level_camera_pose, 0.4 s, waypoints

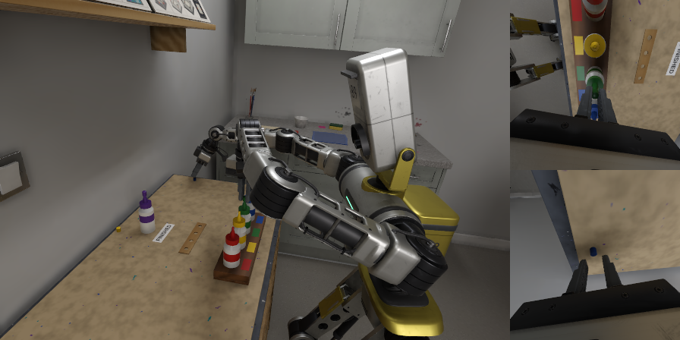R -230 551 1182, -46 89 -2, 4 0 -100, 27. L -4 437 786, 0 100 0, -92 0 39, 12. Base. Camera 1481, 2 40 91, 100 -6 0
R443638545454589498504500400027 L499609446500600500408500539012 B500500500

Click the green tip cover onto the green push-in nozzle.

R443637545454589499503500400027 L499615446500600500408500539000 B501500500
